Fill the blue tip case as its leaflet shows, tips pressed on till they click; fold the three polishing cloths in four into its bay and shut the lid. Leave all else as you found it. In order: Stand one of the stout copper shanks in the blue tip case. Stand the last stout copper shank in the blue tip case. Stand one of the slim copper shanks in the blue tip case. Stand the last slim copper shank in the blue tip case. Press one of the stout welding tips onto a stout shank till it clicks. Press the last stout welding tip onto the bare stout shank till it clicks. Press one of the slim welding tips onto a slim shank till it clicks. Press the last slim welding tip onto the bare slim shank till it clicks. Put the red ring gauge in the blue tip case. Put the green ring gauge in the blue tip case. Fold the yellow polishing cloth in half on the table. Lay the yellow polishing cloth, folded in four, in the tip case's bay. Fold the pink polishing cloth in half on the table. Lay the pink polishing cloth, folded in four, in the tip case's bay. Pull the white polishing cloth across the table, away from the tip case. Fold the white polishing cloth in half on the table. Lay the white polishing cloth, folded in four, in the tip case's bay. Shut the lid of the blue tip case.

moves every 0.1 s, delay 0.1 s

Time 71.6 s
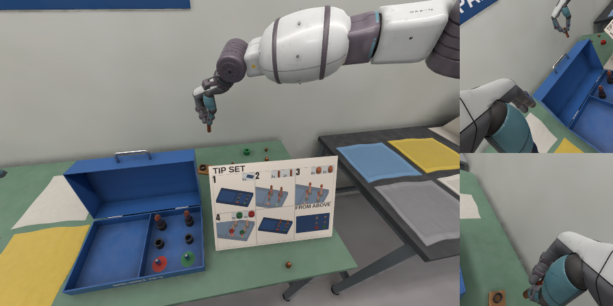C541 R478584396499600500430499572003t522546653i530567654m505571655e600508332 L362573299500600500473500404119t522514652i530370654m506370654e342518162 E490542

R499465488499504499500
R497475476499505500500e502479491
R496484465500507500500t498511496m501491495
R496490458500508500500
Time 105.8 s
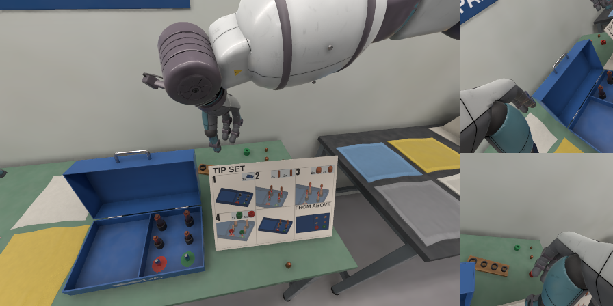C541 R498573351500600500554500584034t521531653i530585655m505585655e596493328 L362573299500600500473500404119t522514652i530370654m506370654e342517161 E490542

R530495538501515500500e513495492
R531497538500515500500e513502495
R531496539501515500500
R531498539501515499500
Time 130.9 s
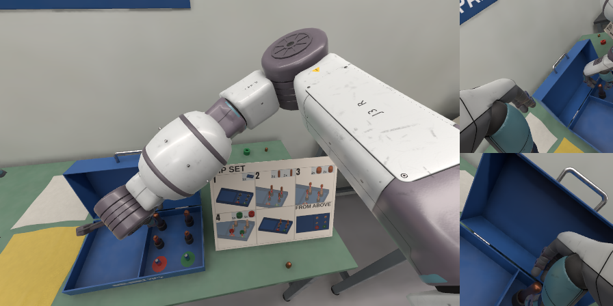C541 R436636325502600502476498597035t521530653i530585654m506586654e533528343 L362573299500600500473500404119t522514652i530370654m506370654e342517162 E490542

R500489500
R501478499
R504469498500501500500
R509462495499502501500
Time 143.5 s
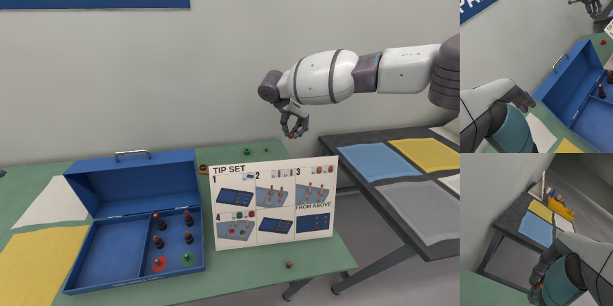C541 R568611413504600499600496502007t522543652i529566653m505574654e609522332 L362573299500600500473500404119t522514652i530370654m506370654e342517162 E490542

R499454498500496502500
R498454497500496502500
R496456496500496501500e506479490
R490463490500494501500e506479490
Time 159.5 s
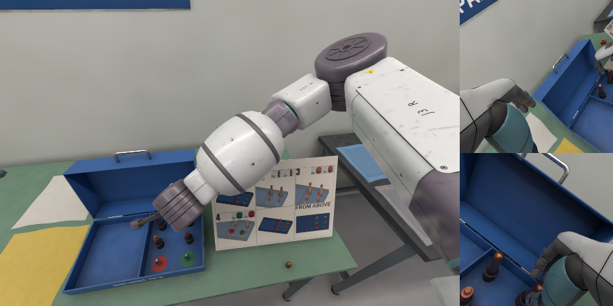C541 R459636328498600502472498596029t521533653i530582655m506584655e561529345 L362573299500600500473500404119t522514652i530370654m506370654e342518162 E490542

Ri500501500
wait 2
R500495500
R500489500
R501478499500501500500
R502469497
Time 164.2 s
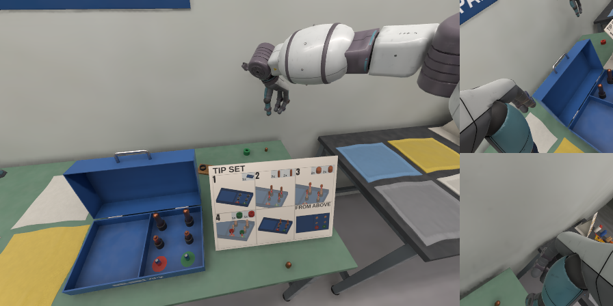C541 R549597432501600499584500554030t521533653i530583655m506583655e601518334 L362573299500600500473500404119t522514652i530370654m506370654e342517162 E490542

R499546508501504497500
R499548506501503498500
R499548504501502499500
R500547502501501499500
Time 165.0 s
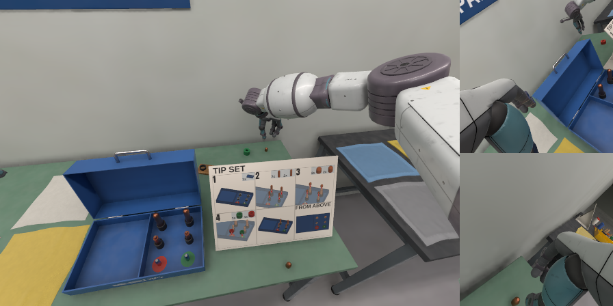C541 R549635437506600500587495549030t521533653i530583655m506583655e590537341 L362573299500600500473500404119t522514652i530370654m506370654e342517162 E490542

R500506500
R500502500
hold
hold
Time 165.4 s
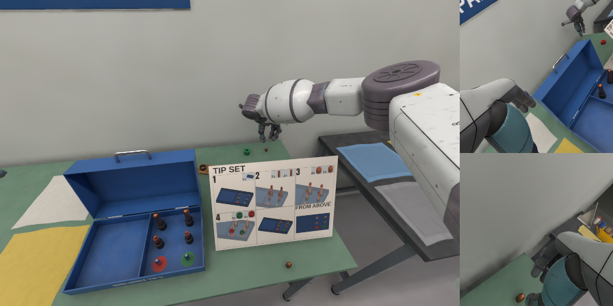C541 R549639437505600500587495549030t521533653i530583655m506583655e589540341 L362573299500600500473500404119t522514652i530370654m506370654e342517162 E490542

R500502500
R500505500
R499511500
R499516500
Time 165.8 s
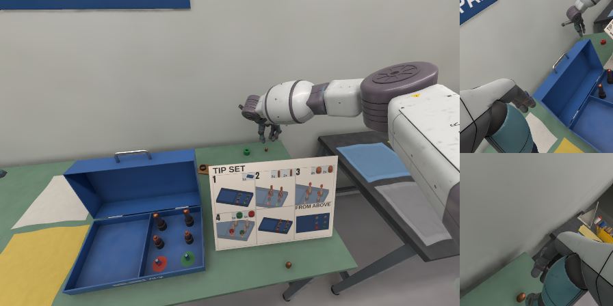C541 R549640437505600501587495549030t521533653i530583655m506583655e589540341 L362573299500600500473500404119t522514652i530370654m506370654e342517162 E490542

R500521500
R500522500
R500521500
R499518500
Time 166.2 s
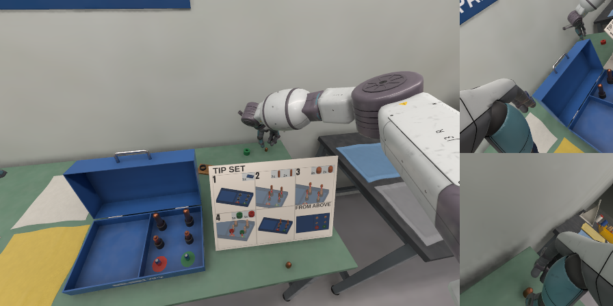C541 R549649437505600500587495549030t521533653i530583655m506583655e587545341 L362573299500600500473500404119t522514652i530370654m506370654e342517162 E490542

R500512500
R500508500
R500504500
hold
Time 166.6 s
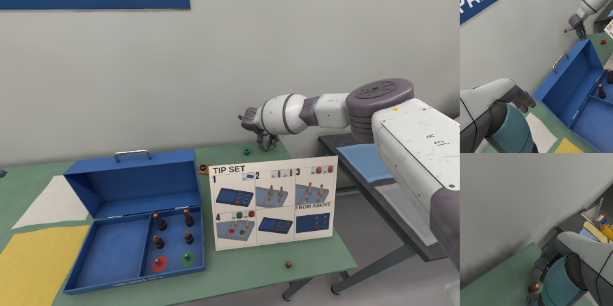C541 R549654437505600500587495549030t521533653i530583655m506583655e585549342 L362573299500600500473500404119t522514652i530370654m506370654e342517162 E490542

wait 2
R500501500
R500502500
R500502500500499500500
R500502500
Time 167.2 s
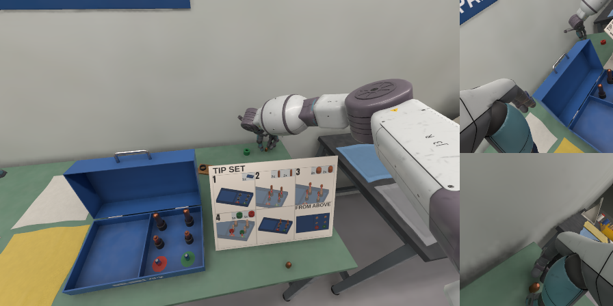C541 R549655437505600500587495549030t521533653i530583655m506583655e585549342 L362573299500600500473500404119t522514652i530370654m506370654e342517162 E490542

R500502500
R500502500
R500502500
R500502500
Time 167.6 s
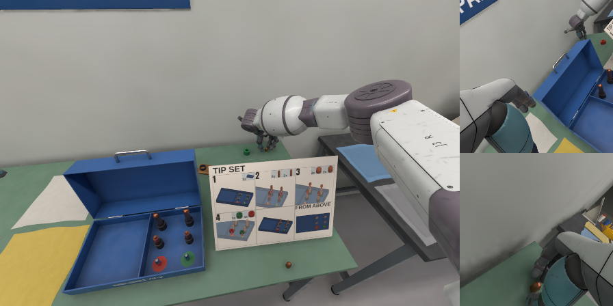C541 R549655437505600501587495549030t521533653i530583655m506583655e585550342 L362573299500600500473500404119t522514652i530370654m506370654e342517162 E490542

R500503500
hold
hold
hold
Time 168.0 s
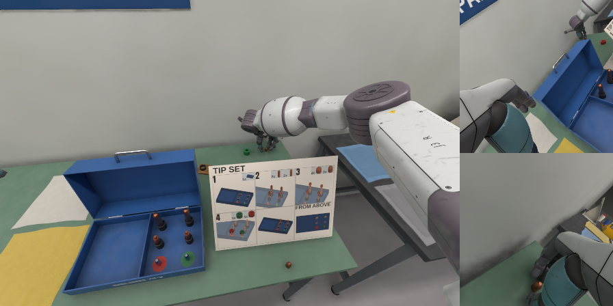C541 R549656437505600501587495549030t521533653i530583655m506583655e585550342 L362573299500600500473500404119t522514652i530370654m506370654e342517162 E490542

R500500500
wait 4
Rt500502500i500497500m500496500
Rt500505500i500495500m500494500
Ri500495500m500494500
Rt500504500i500494500m500494500
Rt500504500i500494500m500494500
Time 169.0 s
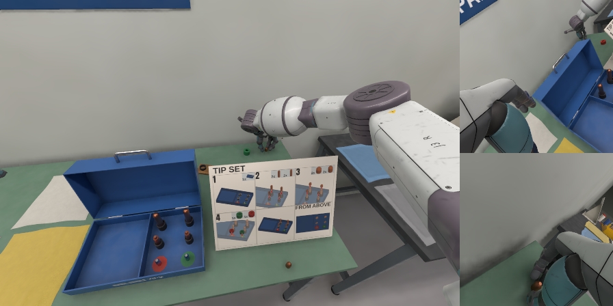C541 R549656437505600501587495549020t522537653i530578655m506577655e585550342 L362573299500600500473500404119t522514652i530370654m506370654e342517162 E490542

Rt500504500i500494500m500494500
Rt500504500i500494500m500494499
Rt500504500i500494500m500494499
Rt500504500i500494500m500494500
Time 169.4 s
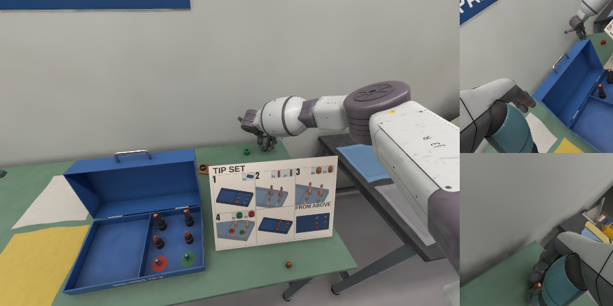C541 R549656437505600501587495549008t522541653i530571655m506570655e585550342 L362573299500600500473500404119t522514652i530370654m506370654e342517162 E490542

Rt500502499i500498499m500500499
Rt500506498i499496498m500499499
Rt501511497i499494497m500498498
Rt501509498i500495498m500498499
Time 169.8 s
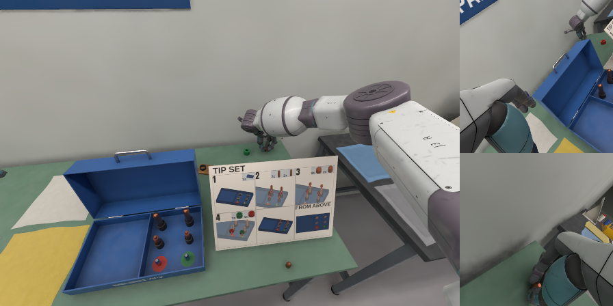C541 R549656437505600501587495549007t521542653i530569655m506569654e585550342 L362573299500600500473500404119t522514652i530370654m506370654e342517162 E490542

Rt501507498
Ri500495498
Rm500497499
hold
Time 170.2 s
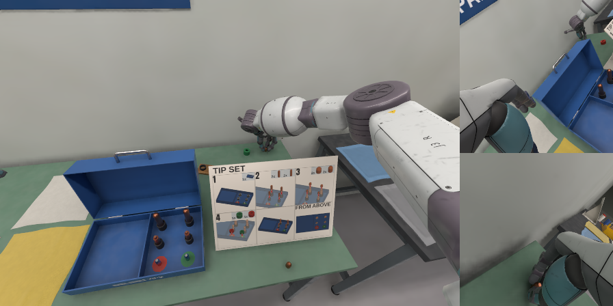C541 R549656437505600501587495549006t522543653i530569654m506569654e585550342 L362573299500600500473500404119t522514652i530370654m506370654e342517162 E490542

hold
R500498500
R500496500
R500494500
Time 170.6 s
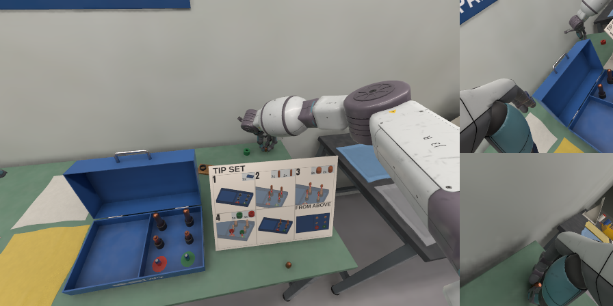C541 R549655437505600501587495549005t522543653i530569654m506569654e585550342 L362573299500600500473500404119t522514652i530370654m506370654e342517162 E490542

R500492500
R500489500
R500488500
R500490500
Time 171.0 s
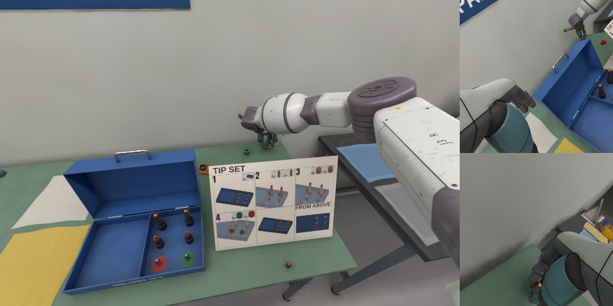C541 R549652437505600501587495549005t522543653i530569654m506569654e586548342 L362573299500600500473500404119t522514652i530370654m506370654e342517162 E490542

R500492500
R500494500
hold
R500499500
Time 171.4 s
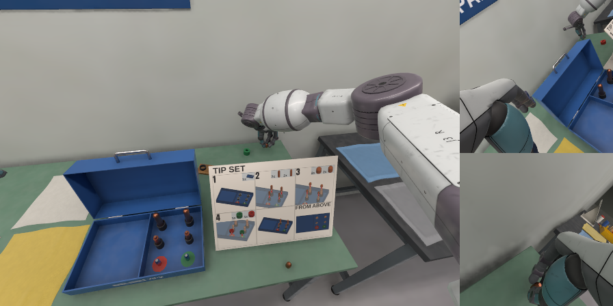C541 R549649437505600501587495549005t522543653i530569654m506569654e587546341 L362573299500600500473500404119t522514652i530370654m506370654e342517162 E490542

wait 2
R500495500
R500489500
R500478500
R500469500
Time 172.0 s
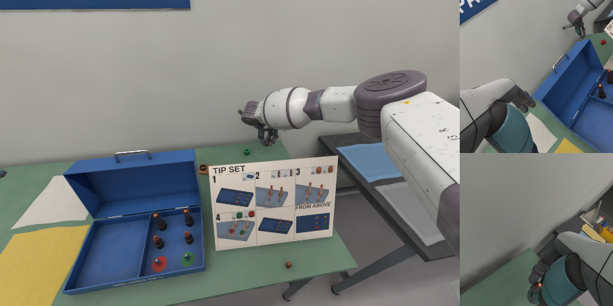C541 R549644437505600501587495549005t522543653i530569654m506569654e588543341 L362573299500600500473500404119t522514652i530370654m506370654e342517162 E490542

R500460500
R500456499500500501500
R500454497
R500454496500499501500i499497499
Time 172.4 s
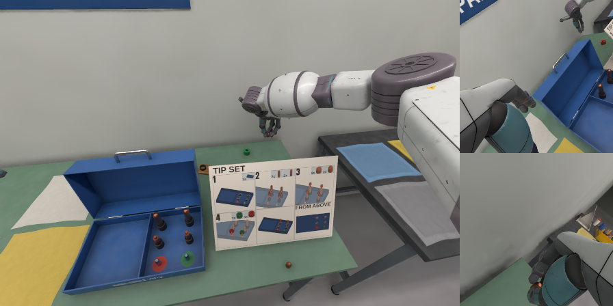C541 R549626437505600501587495549005t522543653i530568654m506569655e593533339 L362573299500600500473500404119t522514652i530370654m506370654e342517162 E490542

R498455494499497501500t501508498i499496499m501497498
R499455492499497501500t501509497i499495498m501496498e514473491
R499455490499497502500t500508498i500495498m500497498e515473490
R498454489499497502500t500506498i500496498
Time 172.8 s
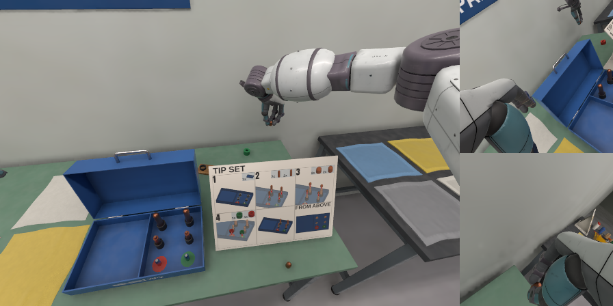C541 R548607433503600501585497553005t522543653i530569654m506569654e599522336 L362573299500600500473500404119t522514652i530370654m506370654e342517162 E490542

R498456489499497502500t500507498
R495458488499497502500t501509497i500495498m501496498
R491466481499496501500t501510497i500494498
R484474474499494501500
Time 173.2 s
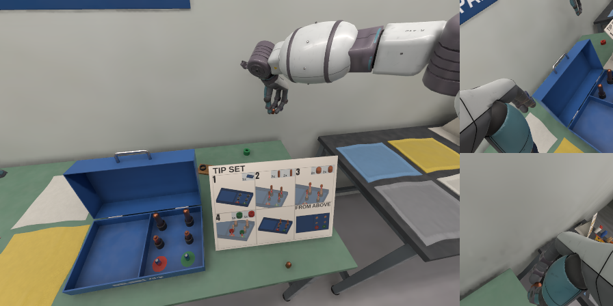C541 R546591429500600501583499556005t522544652i530569654m506569654e604516333 L362573299500600500473500404119t522514652i530370654m506370654e342517162 E490542

R480480468499492501500
R477483465499492500500
R475485464499492500500e505486493
R475487464499492500500
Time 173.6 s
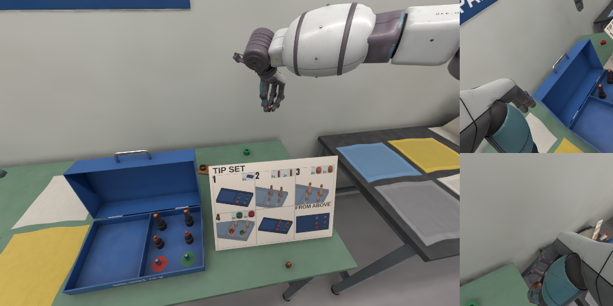C541 R538582415500600501576500565005t522544652i530569654m506569654e609510329 L362573299500600500473500404119t522514652i530370654m506370654e342517162 E490542

R475486464499492500500
R475486463499492500500
R475486463499492500500
R475487463499491500500
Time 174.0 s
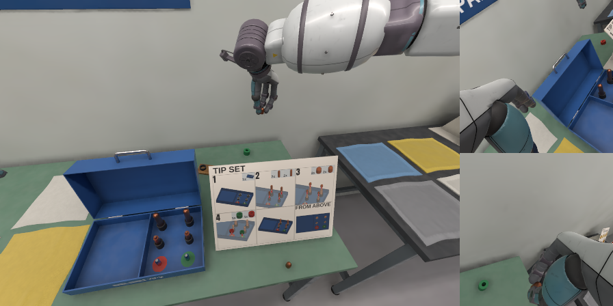C541 R528576399500600501567499574005t522544652i530568654m506569654e611505326 L362573299500600500473500404119t522514652i530370654m506370654e342517162 E490542

R475488464499491501500
R474489464499492501500e497488497
R473494463499492500500
R471499463499491500500
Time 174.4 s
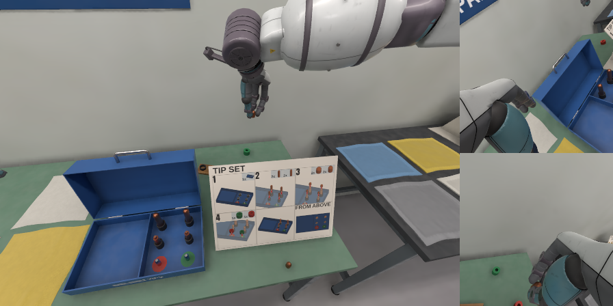C541 R516571381500600501556499583005t522544652i530568654m506569654e609500325 L362573299500600500473500404119t522514652i530370654m506370654e342517162 E490542

R471502464499490500500
R471503465499490500500
R471503464499491500500e485493505
R471504464499491500500t500508498i499496499e483491505
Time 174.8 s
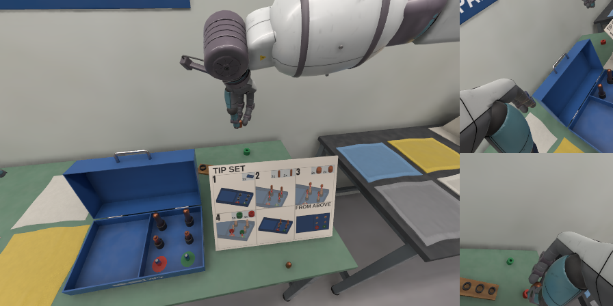C541 R503572366500600501544499590005t522544652i530568654m506569654e604498326 L362573299500600500473500404119t522514652i530370654m506370654e342517162 E490542

R470503464500491500500t500509497i499495498
R471503464500491501500i499494498
R471504464499490501500
R471503464499490500500
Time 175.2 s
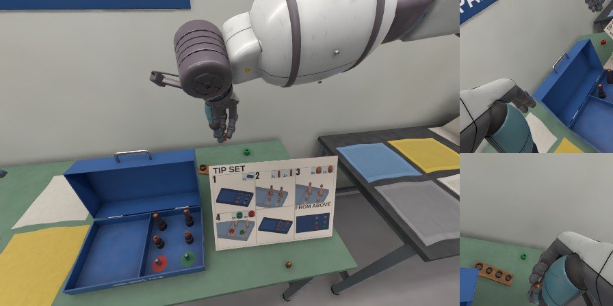C541 R493574352500600501533499594005t522544652i530569654m506569654e598496329 L362574299500600500473500404119t522514652i530370654m506370654e342517162 E490542

R471503464499491500500t500508498i500496499
R471503464499491500500t500507498e473492506
R471503464499491500500
R471504465500491500500
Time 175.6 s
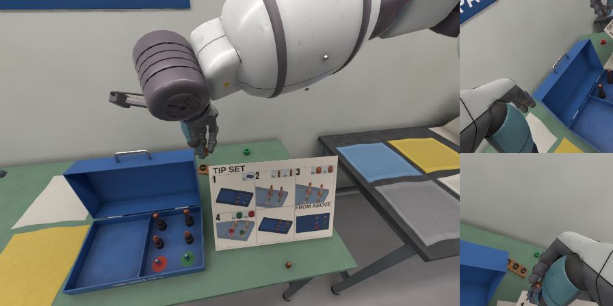C541 R481575337500600501520499598005t522543652i530569654m506569654e587493331 L362573299500600500473500404119t522514652i530370654m506370654e342517162 E490542

R470509468500491500500t500508498
R470516472500492500500i499495498
R469522477500493500500e460506509
R469526480500494500500t501509497e457509508
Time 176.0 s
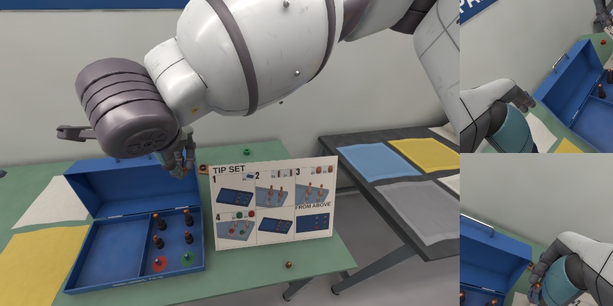C541 R468580324500600501508499600005t522543653i530568654m506569654e571493335 L362573299500600500473500404119t522514652i530370654m506370654e342517162 E490542

R469528481500495500500e456513508
R469529481501495500500t501508498i500496499e455515507
R469529481501495500500t500507498m500497499e454517505
R469529481501495500500t500508498m500496499e455517503
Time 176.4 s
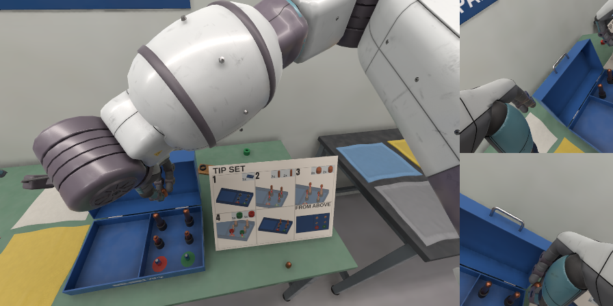C541 R455592315501600502500498600005t522543653i530569654m506569654e552497338 L362573299500600500473500404119t522514652i530370654m506370654e342517162 E490542

R471529483501495500500t500509497i500495498m500496498e459517502
R474533485500496500500t501510497i499494498m500495498e461520501
R480536491500497500500e468522501 Le500501499
R487542494
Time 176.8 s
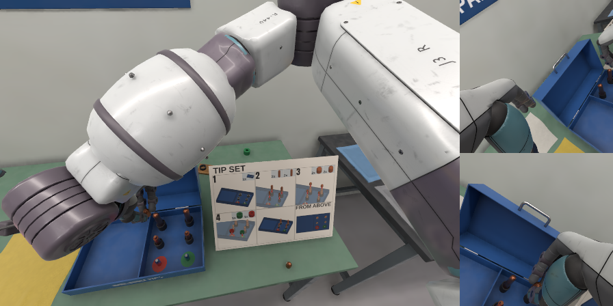C541 R442607308502600503493497600005t522544652i530569654m506569654e530507338 L362573298500600500473500404119t522514652i530370654m506370654e342517162 E490542

R491543499
R493545500
R495541502e493545506
R497535503e501546507
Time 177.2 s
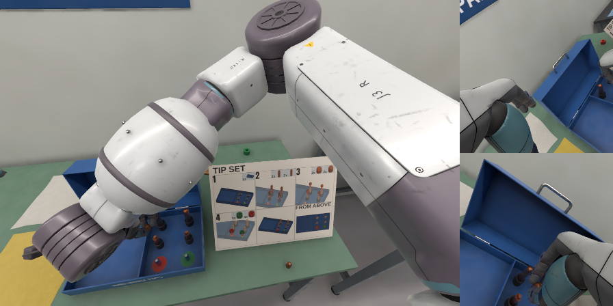C541 R439625308502600503493497600005t522544652i529569655m505569654e523522340 L362573299500600500473500404119t522514652i530370654m506370654e342518162 E490542

R500526503e503531505
R501516502
R500507501501500501500t500508498i500495498m501496498
Rt500506499i500497499m501497499
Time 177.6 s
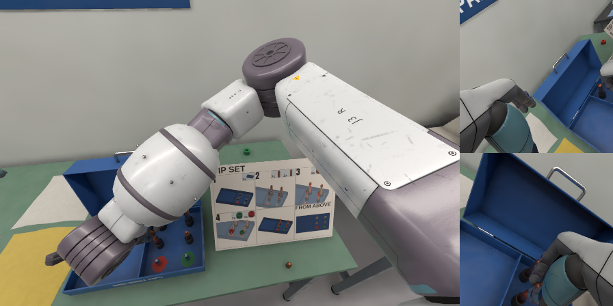C541 R438633309502600503493497600005t522544652i529569655m505569654e523531341 L362573299500600500473500404119t522514652i530370654m506370654e342518162 E490542

hold
Rt500507498
Rm500497498
R500501500
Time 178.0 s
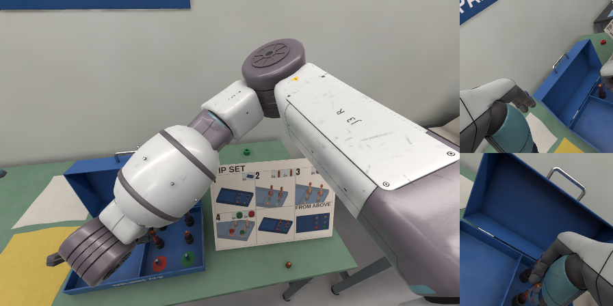C541 R438634309501600504493496600005t522543653i530569655m506569654e523531341 L362573299500600500473500404119t522514652i530370654m506370654e342518162 E490542

hold
R500502499
R500502499
R500503500501500500500
